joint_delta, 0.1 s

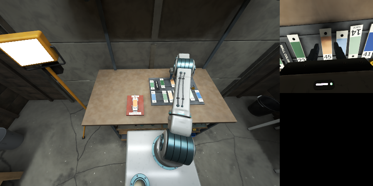R joints 14 70 -8 53 10 57 -23, 711 -209 57, 0 1 -100, 0 -100 -1, 43. Torso joints 554. Base. Camera -3 148 796, 59 -2 -81, -3 -100 0

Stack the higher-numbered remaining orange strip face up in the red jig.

R500536499439499524509499 B500500500
